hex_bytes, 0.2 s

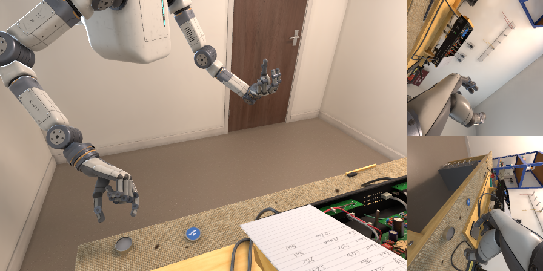R -208 436 380, 15 71 -69, 98 0 21, 37, tips 15 11 124, 15 83 125, 7 44 74, -10 40 66, -22 40 59. L 229 214 821, -11 -95 -29, -30 -25 92, 54, tips 15 -12 125, 24 -81 125, 6 -82 126, -10 -40 66, -21 -39 60. Camera 533, -1 51 86, 100 1 0

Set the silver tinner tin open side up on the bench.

7E48037C48008008009B18008008008008008008008008008008008008017F38058008008008008008006F6800800800800800800800800800800800800800800800
